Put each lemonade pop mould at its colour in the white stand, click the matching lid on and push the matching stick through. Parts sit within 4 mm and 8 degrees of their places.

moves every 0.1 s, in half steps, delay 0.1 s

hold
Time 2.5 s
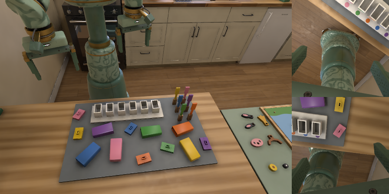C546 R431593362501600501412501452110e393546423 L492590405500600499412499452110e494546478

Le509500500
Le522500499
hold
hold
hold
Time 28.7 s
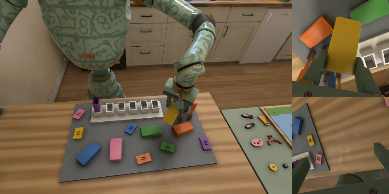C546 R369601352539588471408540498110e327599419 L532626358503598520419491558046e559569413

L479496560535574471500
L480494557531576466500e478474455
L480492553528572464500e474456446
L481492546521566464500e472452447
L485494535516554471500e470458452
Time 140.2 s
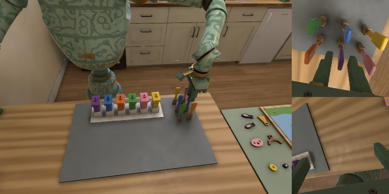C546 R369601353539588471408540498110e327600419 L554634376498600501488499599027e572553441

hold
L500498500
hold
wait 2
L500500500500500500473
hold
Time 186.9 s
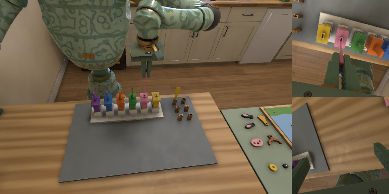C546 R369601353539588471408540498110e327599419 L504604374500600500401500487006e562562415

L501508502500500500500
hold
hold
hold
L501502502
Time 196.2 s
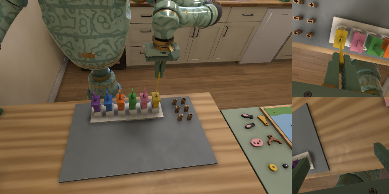C546 R369601353539588471408540498110e327599419 L516604376500600500401500488006e567561426

hold
hold
L501500502
L501504502
L499508503497498499500
L499510503
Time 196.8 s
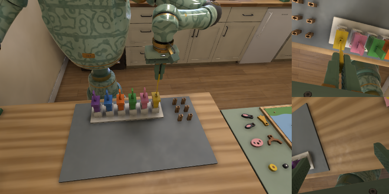C546 R369601353539588471408540498110e327599419 L516606376500600500401500487006e567562427

L501510502
L500510500
L500510500
L500508500
hold
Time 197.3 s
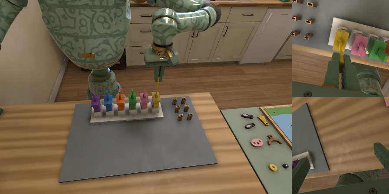C546 R369601353539588471408540498110e327599419 L516609376500600499401500487006e567563427

hold
L501516502
L501536502
L500552500
L498560501
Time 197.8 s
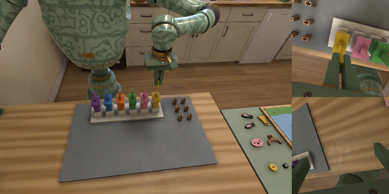C546 R369601353539588471408540498110e327599419 L516616376500600499401500487006e567566428

L499554503
L501542502e494522507
L500526500e495518504
L500512500e496510502
hold
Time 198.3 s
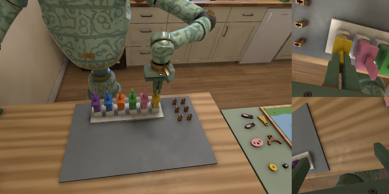C546 R369601353539588471408540498110e327599419 L516626376500600499401500487006e566571430

L500506500
hold
hold
L500500500
hold
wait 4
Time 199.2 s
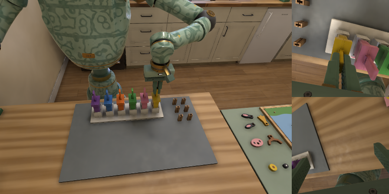C546 R369601353539588471408540498110e327599419 L516626376500600499401500487006e566571430

hold
hold
L500500500500500500514
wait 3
L501496502
L501486502
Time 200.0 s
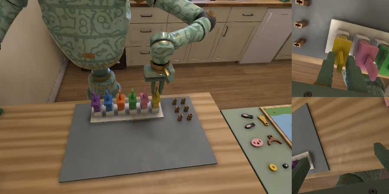C546 R369601353539588471408540498110e327599419 L516625376500600499401500487020e566571430

L500470500
L500442500
L496416502500500500523
L486398504
L470394507500500500539
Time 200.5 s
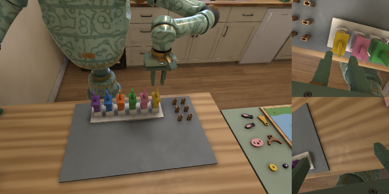C546 R369601353539588471408540498110e327599419 L515608376500600499401500487043e567563427

L440408514
L417430520503500501523
L409456523
L416480522
L437494517
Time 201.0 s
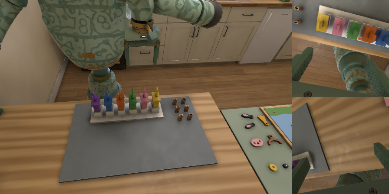C546 R369601353539588471408540498110e327599419 L495591382501600499401500487090e560556409

L463498510e477504469
L483500506
L495500502
hold
hold
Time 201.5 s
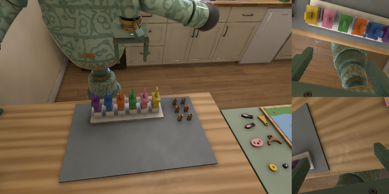C546 R369601353539588471408540498110e327599419 L490591383500600499401500487090e557557404

hold
hold
hold
hold
hold
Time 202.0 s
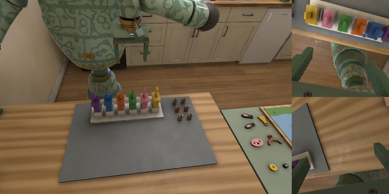C546 R369601353539588471408540498110e327599419 L490591383500600500401500487090e557557404

done
